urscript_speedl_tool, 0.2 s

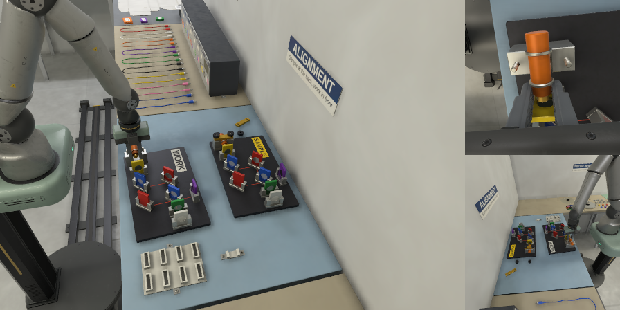R -287 788 845, 0 100 -1, 95 1 33, 21. Base. Camera 869, 4 67 74, 100 -7 0

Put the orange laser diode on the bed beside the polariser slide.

speedl(in_tool([0.001, 0.001, 0.005, 0.00, -0.01, -0.02]), a=5)
rq_move(255)
set_base([0.000, 0.000, 0.00])
